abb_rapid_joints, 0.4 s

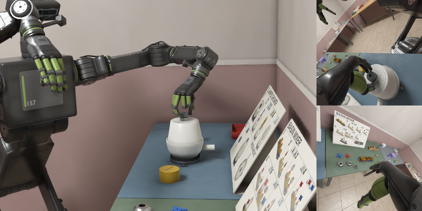R joints 112 37 -74 93 -101 97 -127, 520 -158 375, 0 0 -100, 100 0 0, 96, tips 15 -12 123, 21 106 124, 4 106 125, -13 107 122, -28 104 102. L joints 115 70 -114 77 135 -88 -86, 436 400 183, 0 0 -100, 3 100 0, 37, tips 15 -21 124, 23 -72 125, 7 -73 125, -10 -40 66, -22 -39 59. Torso joints 366. Base. Camera 1690 -722 586, -76 61 -22, 63 78 -4
T_ROB_R: MoveAbsJ [112.3,37.2,-74.0,92.8,-101.4,97.4,-126.8], vmax, fine, tool0;
T_ROB_R: g_MoveTo 96.0;
T_ROB_R: Set_thumb [15.0,-12.0,123.1];
T_ROB_R: Set_index [21.1,105.6,124.2];
T_ROB_R: Set_middle [4.0,106.3,125.3];
T_ROB_R: Set_ring [-12.5,106.7,121.6];
T_ROB_R: Set_little [-28.1,104.4,102.2];
T_ROB_L: MoveAbsJ [114.6,69.9,-113.6,77.3,134.7,-88.5,-85.9], vmax, fine, tool0;
T_ROB_L: g_MoveTo 36.6;
T_ROB_L: Set_thumb [15.0,-21.1,124.2];
T_ROB_L: Set_index [23.5,-72.2,125.0];
T_ROB_L: Set_middle [6.6,-73.2,125.3];
T_ROB_L: Set_ring [-9.9,-40.0,65.8];
T_ROB_L: Set_little [-21.6,-39.0,59.4];
Set_torso [366.5];
Set_base [0.0,0.0,0.0];

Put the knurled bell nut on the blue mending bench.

T_ROB_R: MoveAbsJ [112.4,37.2,-73.9,92.8,-101.3,97.6,-126.7], vmax, fine, tool0;
T_ROB_L: MoveAbsJ [111.3,53.2,-117.1,63.3,132.0,-113.4,-132.0], vmax, fine, tool0;
T_ROB_L: g_MoveTo 28.5;
T_ROB_L: Set_thumb [15.0,-25.6,123.8];
T_ROB_L: Set_index [23.5,-70.2,125.0];
T_ROB_L: Set_middle [6.6,-69.7,124.8];
T_ROB_L: Set_ring [-9.9,-40.2,65.7];
T_ROB_L: Set_little [-21.4,-38.9,59.4];
Set_torso [365.6];
Set_base [0.0,-0.1,0.0];
